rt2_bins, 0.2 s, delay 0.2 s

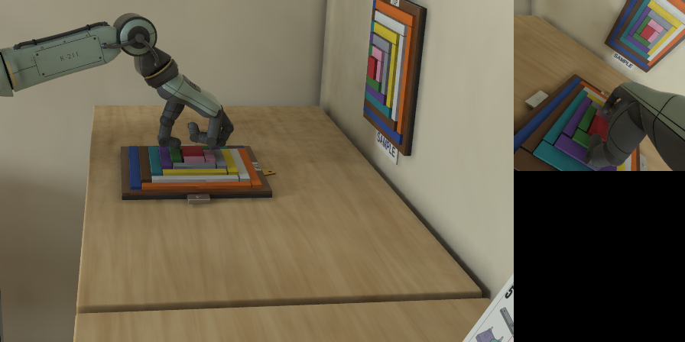R 266 340 40, -9 3 -100, 67 74 -4, 31, tips 22 23 129, 21 94 130, 8 53 89, -13 48 79. Base. Camera 1295 -821 542, -57 75 -33, 79 61 5

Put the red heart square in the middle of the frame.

0 117 128 149 128 128 128 190 128 128 128 128 128 128 128 128 128 128 128 128 128 128 128
